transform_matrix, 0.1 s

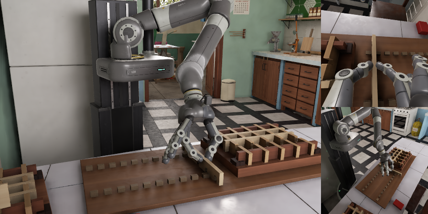R 565 -4 54, 59 -23 -77, -28 -96 7, 5, tips 0 -15 175, 30 107 170, 0 13 177, -30 107 170. Base. Camera 1189 -522 415, -83 50 -26, 51 86 0
matrix: 0.756 -0.277 0.593 0.565 -0.172 -0.958 -0.228 -0.004 0.632 0.070 -0.772 0.054; gripper: 0.005; thumb: 0.000 -0.015 0.175; index: 0.030 0.107 0.170; middle: 0.000 0.013 0.177; ring: -0.030 0.107 0.170
base: 0.000 0.000 0.000

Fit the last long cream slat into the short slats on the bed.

matrix: 0.755 -0.277 0.594 0.565 -0.172 -0.958 -0.228 -0.004 0.632 0.070 -0.772 0.070; gripper: 0.000; thumb: 0.000 0.013 0.160; index: 0.030 0.102 0.173; middle: 0.000 -0.028 0.151; ring: -0.030 0.099 0.175
